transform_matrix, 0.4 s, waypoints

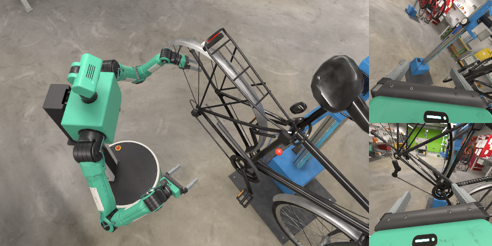R 548 -312 1204, 67 72 -19, 74 -61 28, 110. L 577 395 1151, 93 -5 -36, 14 -87 48, 110. Camera 605 -787 2567, -5 48 -87, 100 6 -3
right matrix: -0.087 0.740 0.667 0.548 0.326 -0.612 0.721 -0.312 0.941 0.280 -0.187 1.204; gripper: 0.110
left matrix: 0.331 0.139 0.933 0.577 0.498 -0.866 -0.048 0.395 0.802 0.480 -0.356 1.151; gripper: 0.110

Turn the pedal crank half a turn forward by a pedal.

right matrix: -0.104 0.708 0.698 0.606 0.420 -0.605 0.676 -0.326 0.902 0.364 -0.235 1.126
left matrix: 0.330 0.140 0.933 0.577 0.498 -0.866 -0.046 0.394 0.802 0.481 -0.356 1.151
